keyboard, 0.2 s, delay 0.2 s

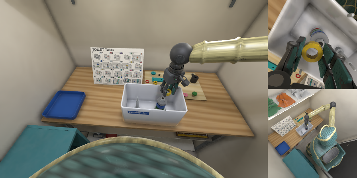R 191 473 400, 0 100 1, -96 1 -27, 41. Base. Camera 703, 0 75 66, 100 0 0

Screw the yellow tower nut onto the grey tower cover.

> a1 f8 s3 x10
